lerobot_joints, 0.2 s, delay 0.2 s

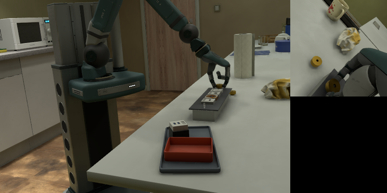R joints -39 18 122 3 0, 451 331 59, 0 0 -100, 78 62 0, 12, tips 15 27 124, 15 65 126, 7 43 71. Torso joints 470. Base. Camera 1216 -565 318, -80 55 -24, 58 81 -8
{"j1.pos": -38.5, "j2.pos": 18.2, "j3.pos": 121.6, "j4.pos": 3.4, "j5.pos": -0.1, "grip.pos": 13, "thumb_x.pos": 14.5, "thumb_y.pos": 26.8, "thumb_z.pos": 124.1, "index_x.pos": 15.5, "index_y.pos": 64.6, "index_z.pos": 125.6, "middle_x.pos": 6.9, "middle_y.pos": 43.1, "middle_z.pos": 70.5, "t1.pos": 469.6, "forward.pos": 0.0, "left.pos": 0.0, "turn_left.pos": 0.0}

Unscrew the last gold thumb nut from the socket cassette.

{"j1.pos": -38.5, "j2.pos": 18.2, "j3.pos": 121.6, "j4.pos": 3.4, "j5.pos": -0.1, "grip.pos": 0, "thumb_x.pos": 9.5, "thumb_y.pos": 38.0, "thumb_z.pos": 122.1, "index_x.pos": 20.9, "index_y.pos": 53.3, "index_z.pos": 122.7, "middle_x.pos": 6.9, "middle_y.pos": 43.2, "middle_z.pos": 69.9, "t1.pos": 469.6, "forward.pos": 0.0, "left.pos": 0.0, "turn_left.pos": 0.0}
